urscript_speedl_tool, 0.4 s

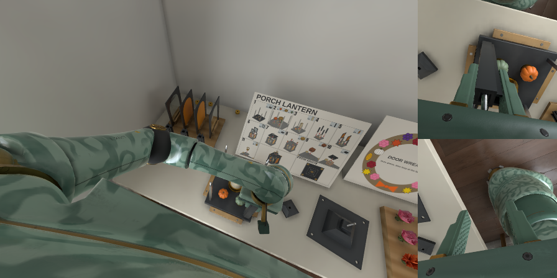R 326 596 -108, 1 100 1, -51 1 -86, 48. L 144 607 157, 0 100 1, -92 -1 39, 26. Base. Head 24 55. Camera 756, 0 82 57, 100 0 0

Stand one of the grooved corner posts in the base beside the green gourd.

speedl(in_tool([0.000, 0.000, 0.000, 0.00, 0.00, 0.00]), a=5) # right
rq_move(143) # right
speedl(in_tool([0.000, 0.000, 0.001, 0.00, 0.00, 0.00]), a=5) # left
rq_move(168) # left
set_base([0.000, 0.000, 0.000])
set_head([0.00, 0.00])
